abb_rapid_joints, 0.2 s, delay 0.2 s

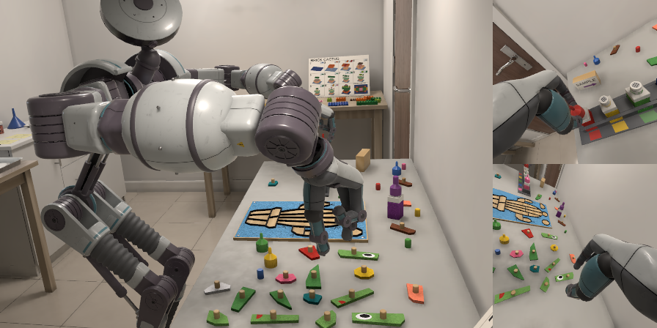R joints 136 73 -103 62 128 -75 -67, 742 -675 194, 0 0 -100, 62 78 1, 25, tips 21 26 154, 23 89 155, 9 54 93. L joints 99 75 -71 126 49 -71 61, 672 349 104, 3 3 -100, -99 -11 -3, 10, tips 22 -37 152, 23 -79 154, 9 -56 78. Torso joints 350. Base. Camera 766 -1417 557, -21 93 -29, 98 20 -8
T_ROB_R: MoveAbsJ [135.5,72.6,-103.1,61.6,127.8,-74.8,-67.3], vmax, fine, tool0;
T_ROB_R: g_MoveTo 25.1;
T_ROB_R: Set_thumb [21.2,26.2,153.5];
T_ROB_R: Set_index [22.5,89.4,154.6];
T_ROB_R: Set_middle [8.6,54.0,92.8];
T_ROB_L: MoveAbsJ [99.5,74.8,-71.0,125.8,48.6,-71.3,61.5], vmax, fine, tool0;
T_ROB_L: g_MoveTo 10.1;
T_ROB_L: Set_thumb [21.6,-36.9,152.5];
T_ROB_L: Set_index [23.2,-78.9,154.3];
T_ROB_L: Set_middle [8.8,-55.9,78.2];
Set_torso [350.5];
Set_base [0.0,0.0,0.0];

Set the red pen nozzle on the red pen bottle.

T_ROB_R: MoveAbsJ [135.5,72.5,-103.1,61.5,127.8,-74.8,-67.2], vmax, fine, tool0;
T_ROB_R: Set_thumb [21.1,25.7,153.0];
T_ROB_R: Set_index [23.1,89.2,154.6];
T_ROB_R: Set_middle [8.6,54.1,93.0];
T_ROB_L: MoveAbsJ [98.7,78.3,-69.9,117.7,76.9,-50.8,9.7], vmax, fine, tool0;
T_ROB_L: g_MoveTo 0.0;
T_ROB_L: Set_thumb [24.9,-64.1,142.8];
T_ROB_L: Set_index [27.6,-51.2,143.6];
T_ROB_L: Set_middle [8.8,-55.9,78.3];
Set_base [0.0,-0.2,0.0];
